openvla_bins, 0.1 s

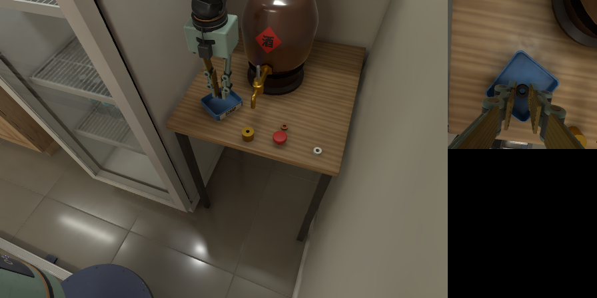R -12 -188 914, 9 56 82, 92 27 -28, 21. Base. Camera 720, -9 -56 -83

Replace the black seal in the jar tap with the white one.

128 131 133 128 128 128 17 128 128 128
